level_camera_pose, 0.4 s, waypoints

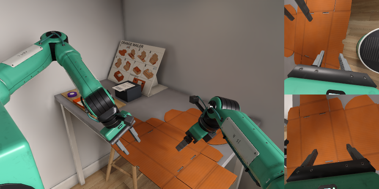R 162 480 578, -35 86 37, 73 -1 69, 100. L -50 470 547, 42 90 9, -67 38 -63, 50. Base. Camera 525, -1 44 90, 100 2 0
R541620394465586537573499569100 L488617387542590509433538437050 B500500500

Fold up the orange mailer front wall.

R541620395466586537573500569100 L486617380546588509434541437049 B500499500
